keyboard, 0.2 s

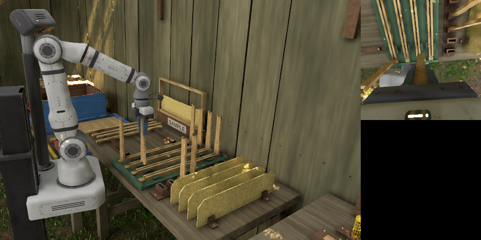R -148 518 1252, 1 100 0, 59 -1 -81, 26. Base. Camera 748, 1 34 94, 100 -3 0

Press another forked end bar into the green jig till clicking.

> a34 f2 w25 x26
